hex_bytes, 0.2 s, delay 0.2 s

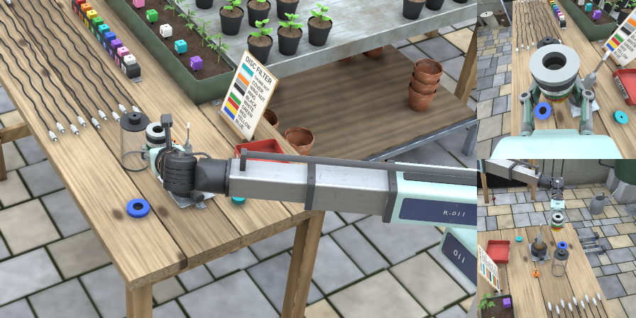R -100 1242 1410, -26 47 84, 95 0 30, 53. Base. Camera 1421, 5 67 75, 100 -7 0

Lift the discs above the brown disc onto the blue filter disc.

6CE78389B80A80D7F48BE800800800
